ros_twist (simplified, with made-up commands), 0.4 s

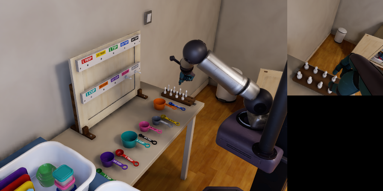R 590 -172 146, 29 3 -96, 17 -98 2, 9, tips 15 30 124, 15 65 125, 6 43 74, -10 40 66, -21 39 59. Base. Camera -231 987 904, 60 -60 -52, -70 -71 1

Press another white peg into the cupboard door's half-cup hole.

twist: {linear: {x: -0.018, y: -0.078, z: -0.126}, angular: {x: -0.05, y: 0.51, z: 0.01}}
gripper: {position: 0.009}
thumb: {thumb_x: 0.000, thumb_y: 0.000, thumb_z: 0.000}
index: {index_x: 0.000, index_y: 0.000, index_z: 0.000}
middle: {middle_x: 0.000, middle_y: 0.000, middle_z: 0.000}
ring: {ring_x: 0.000, ring_y: 0.000, ring_z: 0.000}
little: {little_x: 0.000, little_y: 0.000, little_z: 0.000}
cmd_vel: {linear: {x: 0.000, y: 0.000}, angular: {z: 0.000}}
